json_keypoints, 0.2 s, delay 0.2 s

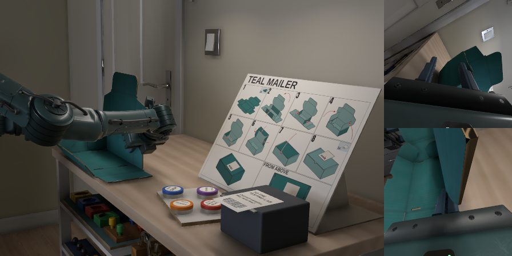R 579 -100 900, 1 86 -52, 100 -2 0, 2. L 473 191 934, 100 -6 -4, 0 -63 77, 50. Base. Camera 43 -1301 1204, 51 84 -18, 86 -52 1
{"right": {"points": [577.0, -202.9, 962.4, 567.6, -100.0, 900.4, 589.9, -100.3, 900.4]}, "left": {"points": [353.3, 197.4, 938.7, 472.9, 168.6, 960.6, 473.1, 212.6, 906.7]}, "base": [0.0, 0.0, 0.000]}

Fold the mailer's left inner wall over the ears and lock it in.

{"right": {"points": [577.4, -203.0, 961.2, 569.5, -100.6, 898.3, 589.5, -100.9, 898.5]}, "left": {"points": [351.1, 143.3, 930.8, 471.0, 117.1, 967.8, 471.1, 162.1, 889.9]}, "base": [-0.1, 0.0, 0.000]}
